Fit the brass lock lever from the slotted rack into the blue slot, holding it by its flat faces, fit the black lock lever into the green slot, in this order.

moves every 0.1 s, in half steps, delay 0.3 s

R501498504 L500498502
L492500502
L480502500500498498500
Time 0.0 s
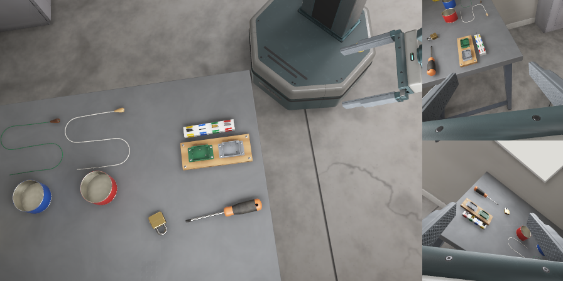C575 R464716412517540410416459466128e423756515 L556750355418556503504501600128e685738388

L458508497499498496500
L436512495499496494500
L431512494499496494485
L448510495
L469506496500496498500
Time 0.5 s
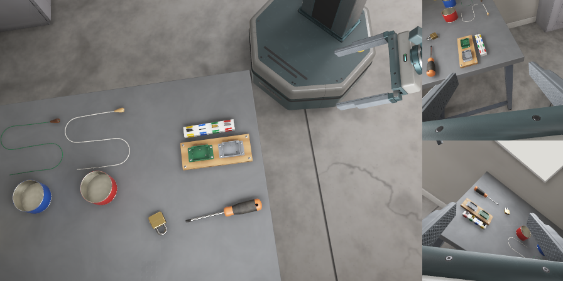C575 R465716412517540410416459466128e423756515 L550752354419558502503501600128e683730381

R501498504 L481504498e482462475
L482504500500498498500e477512480
L477504499e470546482
L475504499500498498500e466564485
L473504499500498498500
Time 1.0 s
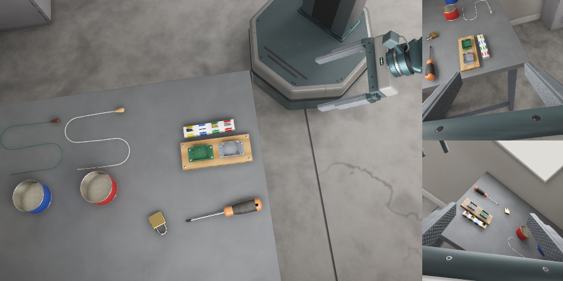C575 R465716412517540410416459466128e423756515 L541754353420560500501501600113e678715371

L475504499
L473504499500498498487e456568487
L456510497501498496500e432586478
L433518494501496494500
L410526490500494492487
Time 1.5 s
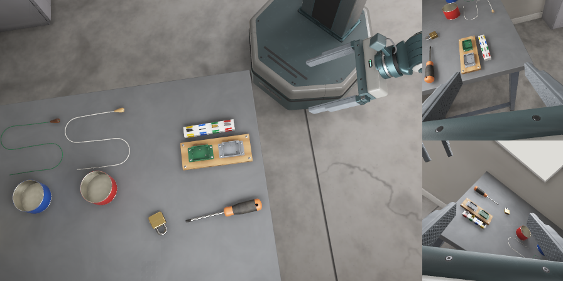C575 R464716412517540410416459466128e423756515 L536755352421561499500501600100e671728368

L395530487500494490500
L389534487500494490487
L387538487500492490500
L389542487500492490487
L391546486500492490500
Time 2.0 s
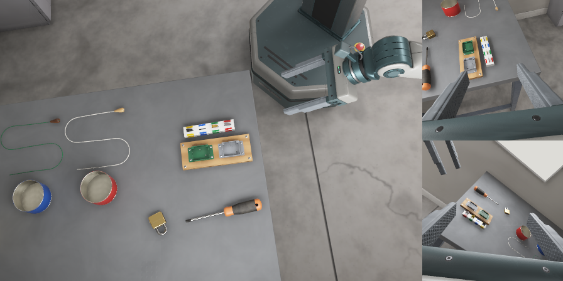C575 R464716412517540410416459466128e423756515 L517761349425566497496500600074e646748361

L393552486500492490486
L395558487500492490500
L406562489499492486497
L420560490500492482500
L439554492502494473500
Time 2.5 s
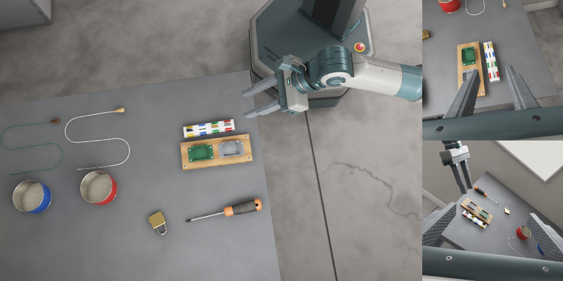C575 R464716412517540410416459466128e423756515 L493772346431572494491500600047e617759358

L458546495503496465500
L471538496504496460500
L477536497505496456500
L481536498505496456500
L484538499505496456500
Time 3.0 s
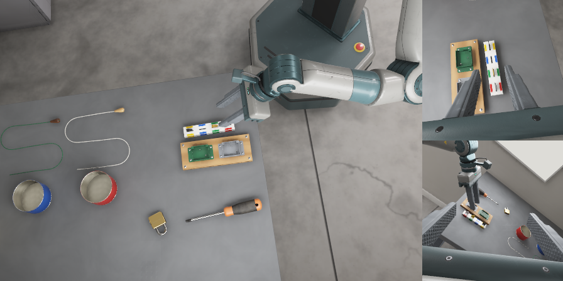C575 R464716412517540410416459466128e423756515 L479784344447585493487500599044e594758357

L490540500505498464500
L494538499
L498532498500500490500
hold
L502506502
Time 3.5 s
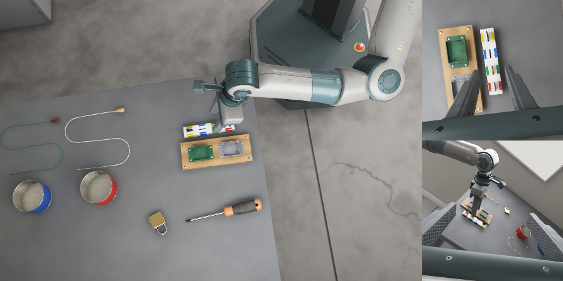C575 R464716412517540410416459466128e423756515 L475793344473596496485500599044e575751357

L502500502
hold
hold
hold
hold
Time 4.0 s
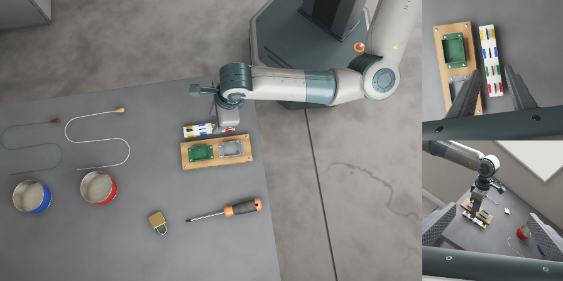C575 R464716412517540410416459466128e423756515 L475795343475597496486500599044e574752357

L504496501
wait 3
L504506501500500502470
L506514501
L506524501
L504528501
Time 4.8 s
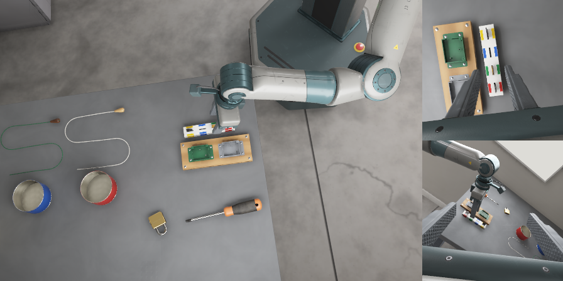C575 R464716412517540410416459466128e423756515 L476795343474597496485500599036e575752357

L502526502
L502520502
L502512502
hold
hold
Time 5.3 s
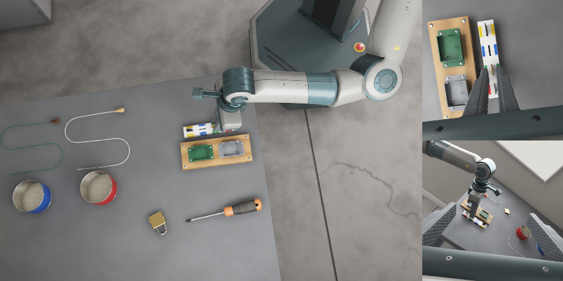C575 R464716412517540410416459466128e423756515 L476801343474596496485500599014e576754358

L502498502500500500486
hold
hold
hold
hold
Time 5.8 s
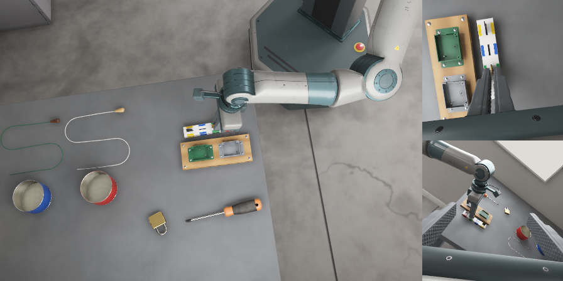C575 R464716412517540410416459466128e423756515 L476802343474596496485500599001e576755358

hold
hold
hold
L500496502
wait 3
L500490502
L500482502
L496470501
L489466498
L470472492
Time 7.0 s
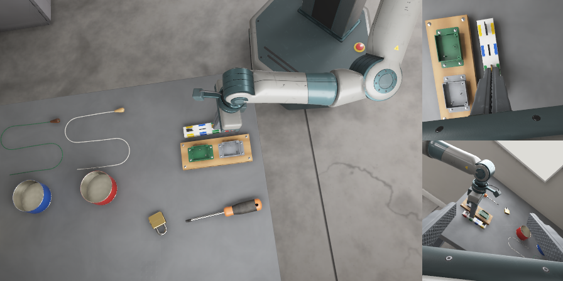C575 R464716412517540410416459466128e423756515 L476801344474597496485500599001e576754358

R502498502 L452484488
L453502490
L468510492
L487512497
hold
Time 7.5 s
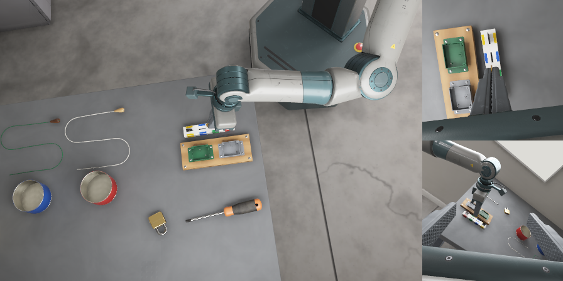C575 R464716412517540410416459466128e423756515 L470796342474597497486500599001e569750358

hold
hold
hold
L499500506
L500502510
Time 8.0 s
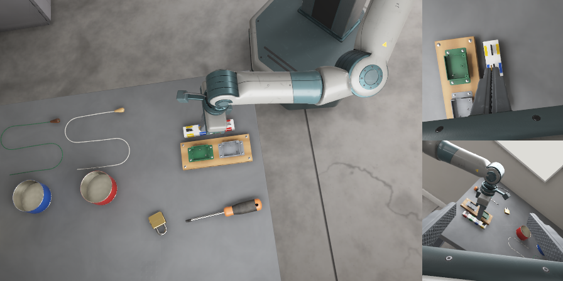C575 R464716412517540410416459466128e423756515 L467798341474596496485500599001e567750359

L500504510
L501504506
L500504502
L502506500
L502506500
L502508502
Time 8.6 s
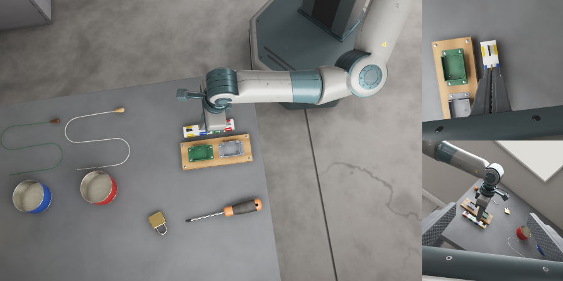C575 R464716412517540410416459466128e423756515 L467799342474596496486500599001e567751360

L502508502
L502510502
hold
hold
hold
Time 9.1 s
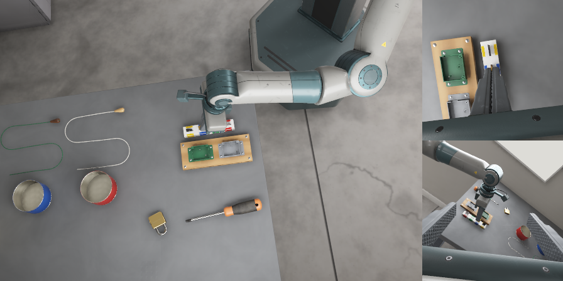C575 R464716412517540410416459466128e423756515 L467801342474596496485500599001e567752360

hold
L502498502500500500515
hold
hold
hold
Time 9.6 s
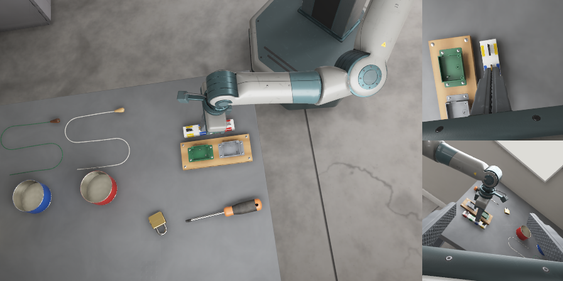C575 R464716412517540410416459466128e423756515 L467802342474597496485500599014e567752360

L502492502
L502482502
L498468500500500500516e488490501
L492454500e480482500
L477456499500500500512
L458470495
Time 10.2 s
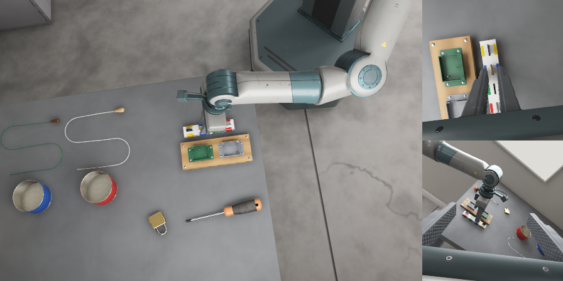C575 R464716412517540410416459466128e423756515 L467800342474597496485500599031e567751360

L454488493
L460502494
L477506497
L490504500
hold
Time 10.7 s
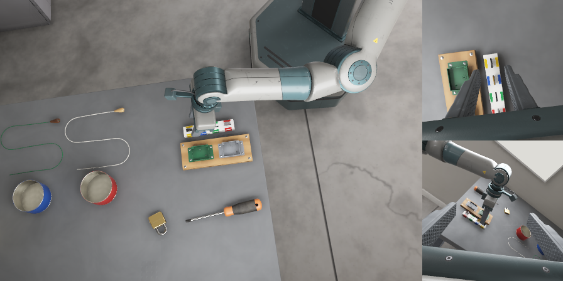C575 R464716412517540410416459466128e423756515 L459795341475597497485500599043e558746361

hold
hold
hold
L502506500500500500470
L504514499
L504524499
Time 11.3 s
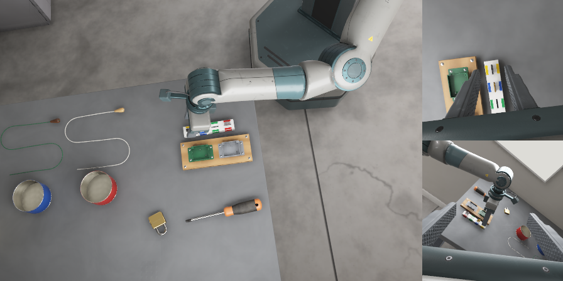C575 R464716412517540410416459466128e423756515 L458795341474597496485500599043e557746362

L502526502
L502524502
L502518502
L502510500
hold
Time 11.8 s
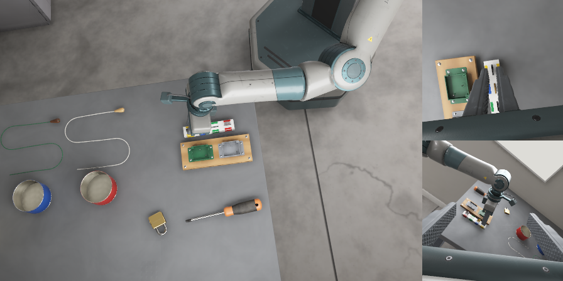C575 R464716412517540410416459466128e423756515 L458800341475597496486500599013e557748363

hold
L502498502500500500486
hold
hold
hold
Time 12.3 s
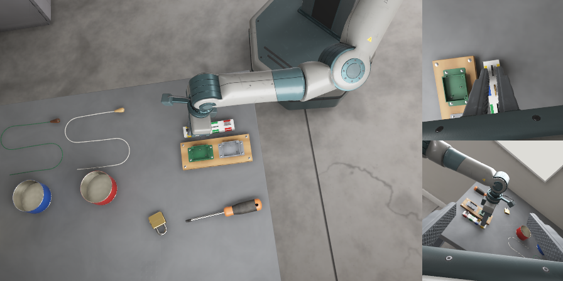C575 R464716412517540410416459466128e423756515 L458802341474597496486500599000e557748363

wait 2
L502490502
L502480502
L502466502
L506454501
L525448503
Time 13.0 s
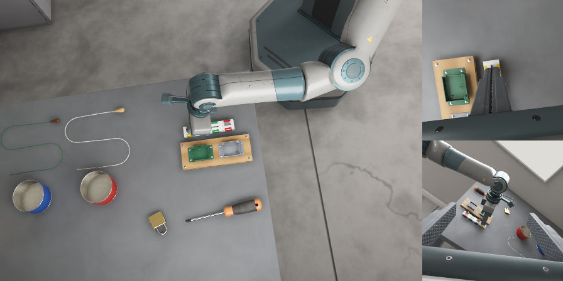C575 R464716412517540410416459466128e423756515 L458801341475597496485500599001e557748363

L548450504
L571466507
L584484509e570524481
L579510508
L567530506
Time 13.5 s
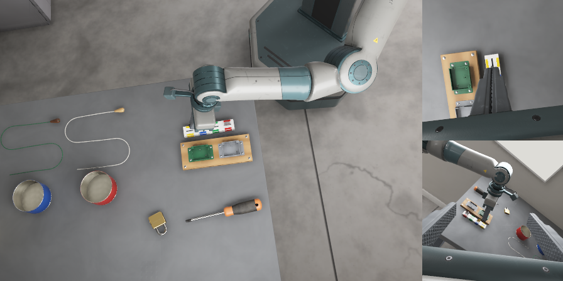C575 R464716412517540410416459466128e423756515 L464791341474597496485500599001e563746359

L542540505
L521538504
L507524503
hold
hold
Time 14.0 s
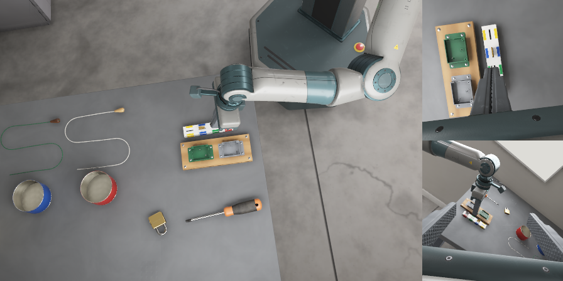C575 R464716412517540410416459466128e423756515 L476797343474597496486500599001e575752358

hold
L501502506
L500504508
L500506508
L501504504
L502504502
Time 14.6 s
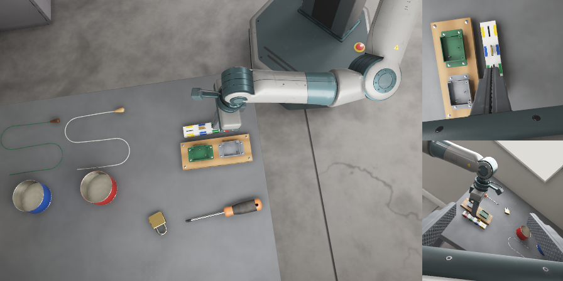C575 R464716412517540410416459466128e423756515 L476799343475597496485500599001e575753358

L502504502
L502506502
L502508502
L502508502
L502508502
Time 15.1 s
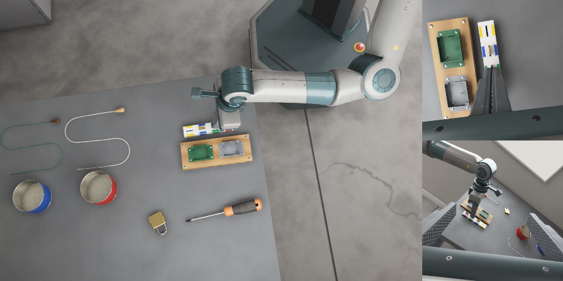C575 R464716412517540410416459466128e423756515 L476800344475597496485500599001e575754358

hold
hold
hold
hold
hold
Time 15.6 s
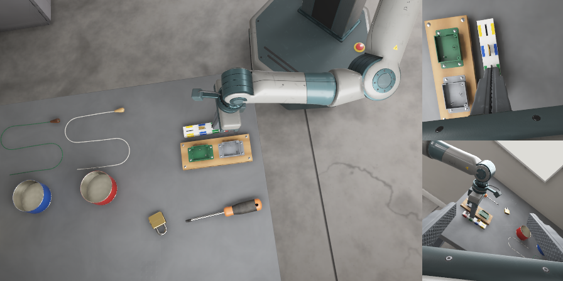C575 R464716412517540410416459466128e423756515 L476802344474597496486500599001e575755359

L502502500
hold
hold
L502502500500500500515
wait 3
L502494502
L502486502
L502474502500500500508
L502458502500498502500
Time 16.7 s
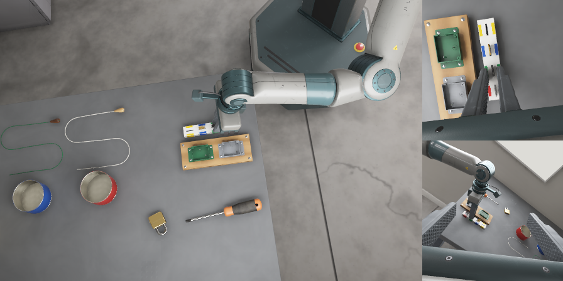C575 R464716412517540410416459466128e423756515 L476802343474597497486500599016e576755359

L505444503499496504526
L510434508497490513500
L517430513494484522520
L525432521493478526500
L532436524494476528516
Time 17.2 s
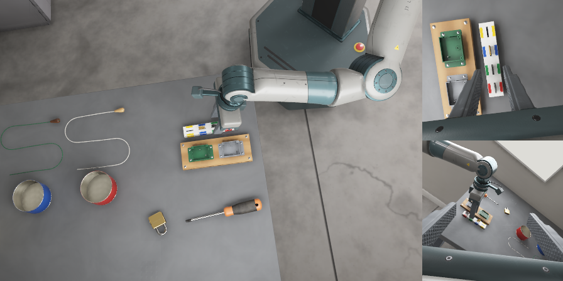C575 R464716412517540410416459466128e423756515 L476795344473596496484500599043e577752357

L535444529494476528500e559532508
L537450529493478526500
L532460528494482522500
L525470521495486517500
L515484513
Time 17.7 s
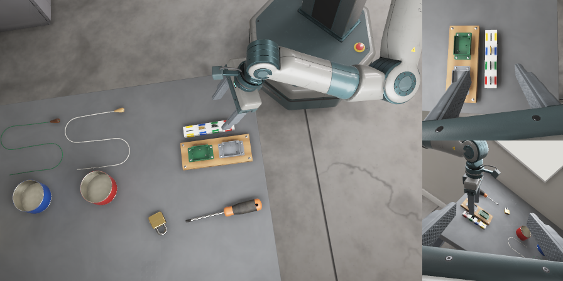C575 R464716412517540410416459466128e423756515 L482782348456589485468501595080e590757357

hold
hold
hold
hold
hold
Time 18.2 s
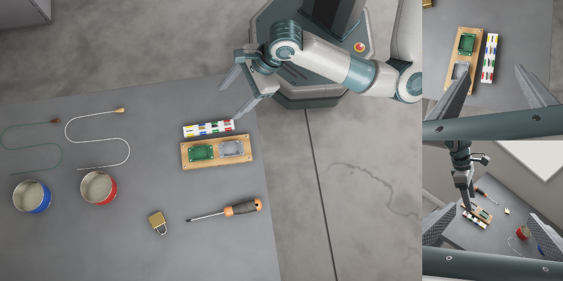C575 R464716412517540410416459466128e423756515 L486777351450584479461500592080e595760358

hold
hold
hold
hold
L502498502
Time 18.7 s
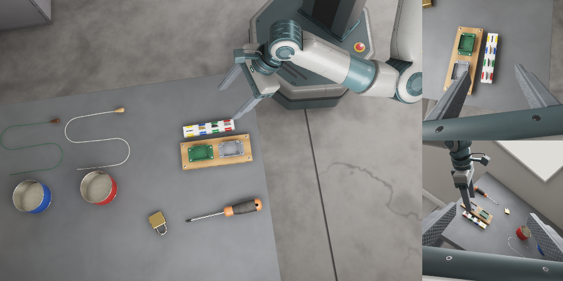C575 R464716412517540410416459466128e423756515 L486777351450584479461500592080e595760358

hold
hold
hold
hold
hold
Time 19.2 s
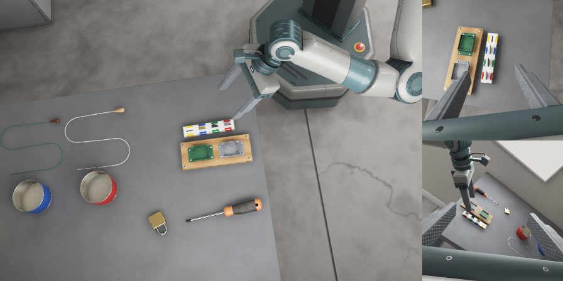C575 R464716412517540410416459466128e423756515 L486777351450584479461500592080e594760358

done
